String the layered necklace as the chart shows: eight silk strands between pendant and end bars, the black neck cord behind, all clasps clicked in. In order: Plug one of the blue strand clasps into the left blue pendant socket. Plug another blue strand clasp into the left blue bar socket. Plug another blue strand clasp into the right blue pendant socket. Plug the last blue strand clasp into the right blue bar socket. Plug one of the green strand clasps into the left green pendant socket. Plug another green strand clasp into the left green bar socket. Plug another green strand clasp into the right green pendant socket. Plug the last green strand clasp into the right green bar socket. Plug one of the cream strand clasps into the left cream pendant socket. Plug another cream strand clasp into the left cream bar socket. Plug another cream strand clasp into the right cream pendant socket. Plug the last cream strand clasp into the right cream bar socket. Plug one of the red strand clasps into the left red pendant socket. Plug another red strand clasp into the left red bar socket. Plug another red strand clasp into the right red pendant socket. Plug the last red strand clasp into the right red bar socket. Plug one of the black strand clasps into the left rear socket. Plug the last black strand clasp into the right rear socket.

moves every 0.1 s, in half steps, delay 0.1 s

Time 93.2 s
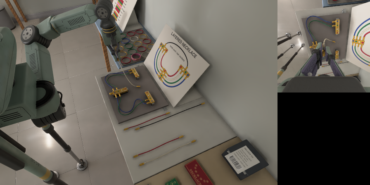C550 R468644432508600500595492531007e378612424

R485588589500488514500
R484598570498490516500
R477596528495494524500e517522512
R473592487489498532500e527490505
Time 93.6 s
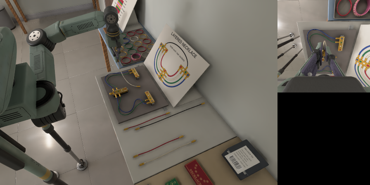C550 R464663446495600497592506538007e381619427

R482584451486502538500e545482507
R496580435483502541500
R515572431485500539500
R524562436488500534500e590496511
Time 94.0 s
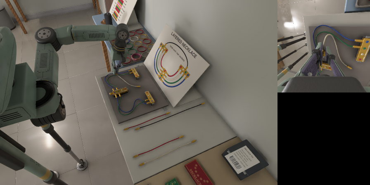C550 R463680434468594487587534536007e393618429

R526546443492500521500e569488503
R523530451496500507500e540496501
R517518462
R512512469
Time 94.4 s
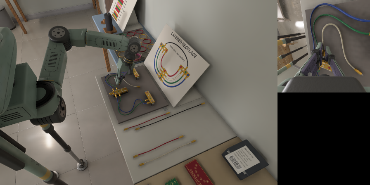C550 R468688424459590484583544534007e404617430

R508506482
R504502493500500500500
hold
hold
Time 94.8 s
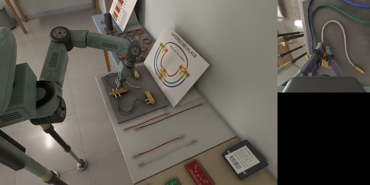C550 R469688421459590483583544534007e405618430

hold
hold
hold
hold
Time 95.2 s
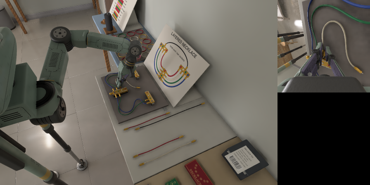C550 R469688422459590483583544534007e405618430

hold
hold
hold
hold
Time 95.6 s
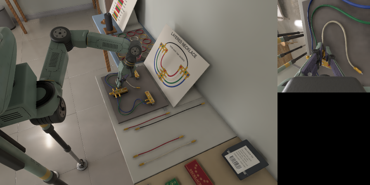C550 R469688422459590483583544534007e405618430

hold
hold
hold
hold
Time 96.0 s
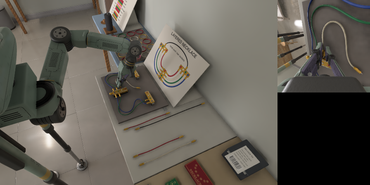C550 R469688422459590483583544534007e405618430

hold
hold
hold
hold
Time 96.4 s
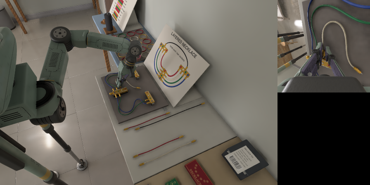C550 R469688422459590483583544534007e405618430

R500500497
R502498493
R503498492
R505500490
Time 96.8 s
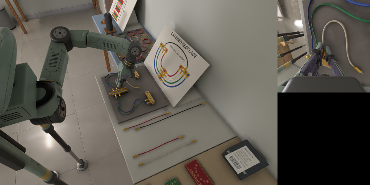C550 R469688421459590484583544534007e405618430

R506500489
R505500487
R506500486
R506500486
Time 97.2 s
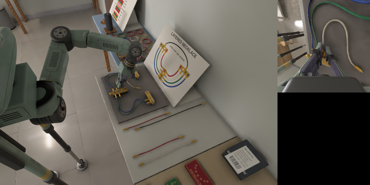C550 R469688420459590484583544535007e405617430

hold
R505500490
hold
hold
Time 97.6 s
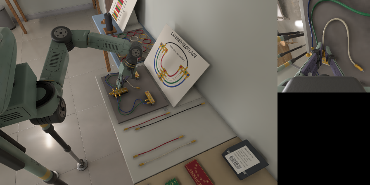C550 R470688419459590484583544534007e406617430

hold
R502500496
R501500499497500500510
R500500500499500499506
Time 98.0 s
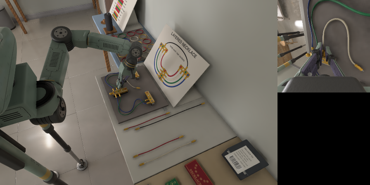C550 R470688419459590484583544534008e406618430

hold
hold
R501498501
R511482503
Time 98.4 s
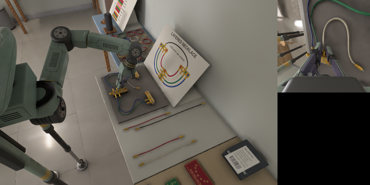C550 R470688419460590484583544534013e406618430

R521466505501494499504
R531458504506470489500
R541462500513444479509
R548472499518428475500
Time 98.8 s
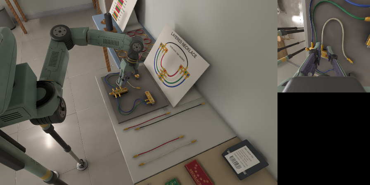C550 R476681419470593481578536552021e405614429

R555484497523424475504e469492496
R555502497526422478500e479512504
R554518499529424481500e490520507
R547528500529430487500e501502501
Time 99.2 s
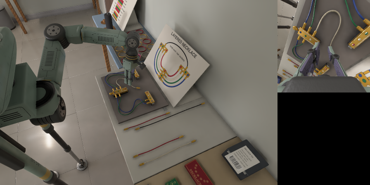C550 R487680419494599489541513590025e401614429

R535526500524442491500e511498500
R520516501516464493500e508502500
hold
hold
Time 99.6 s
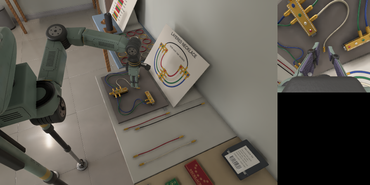C550 R492684419500600500515500599025e402614429

hold
R501514499500502500500
R504530499
R506536500499502501500
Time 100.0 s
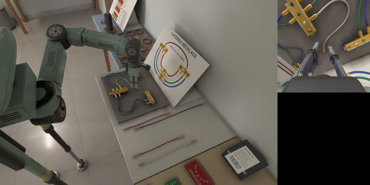C550 R492687419500600500516500599025e403615429

R504532499500502500500
R501524499
R500518500
hold
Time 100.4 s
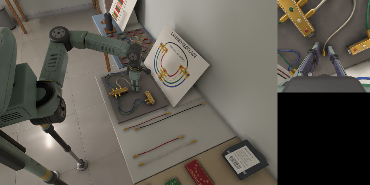C550 R493692419500600500516500599025e404618430

hold
R500502500500500500490
R500502500500500500490
R500502500500500500490
R500502500500500500478
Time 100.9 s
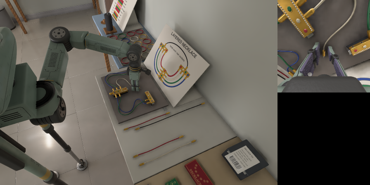C550 R493692419500600500516500599018e404618430

hold
hold
hold
hold
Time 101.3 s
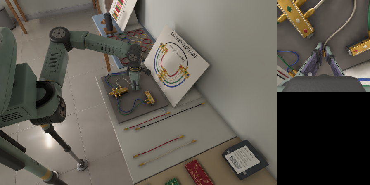C550 R493692419500600500516500599008e404618430

hold
hold
hold
hold
